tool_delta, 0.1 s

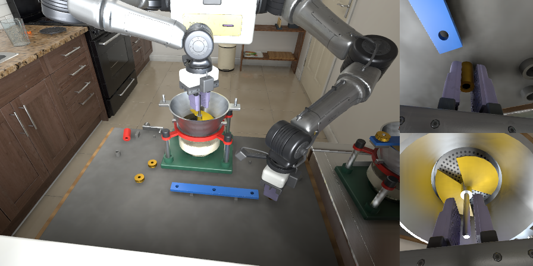R -2 350 598, 0 100 0, 85 0 53, 20. L 195 511 413, 0 100 1, 60 -1 80, 16. Base. Camera 549, 0 61 79, 100 0 0

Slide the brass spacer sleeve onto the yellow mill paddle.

R500500500500500500500 L500500500500500500484 B500500500
